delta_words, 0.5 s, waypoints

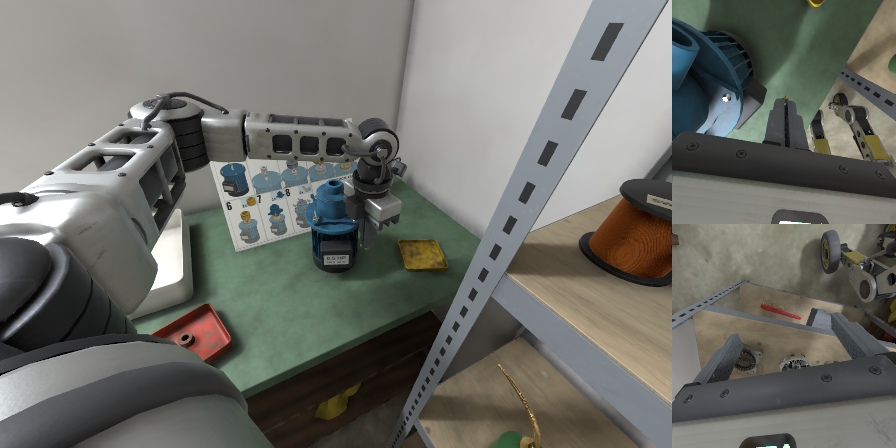R 338 474 -394, 0 100 0, -78 0 63, 110. L 64 372 408, 1 100 0, 53 0 -85, 2. Base. Head 39 39. Camera 520, 0 63 78, 100 0 0

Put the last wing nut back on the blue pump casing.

R right 0 L left 24 up 60 away 55 ccw 26 close 2 B500500500
